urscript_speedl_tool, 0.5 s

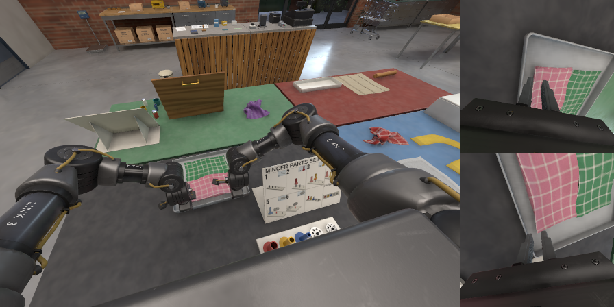R 13 705 352, -7 96 26, -22 -27 94, 17. L -201 713 300, -8 95 29, -21 -30 93, 17. Base. Head -14 50. Camera 796, 0 77 64, 100 0 0

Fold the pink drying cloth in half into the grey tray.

speedl(in_tool([-0.031, -0.065, -0.139, 0.46, -0.01, 0.00]), a=5) # right
rq_move(215) # right
speedl(in_tool([0.153, -0.085, -0.126, 0.36, -0.01, 0.01]), a=5) # left
rq_move(215) # left
set_base([0.000, 0.000, 0.000])
set_head([0.00, 0.00])
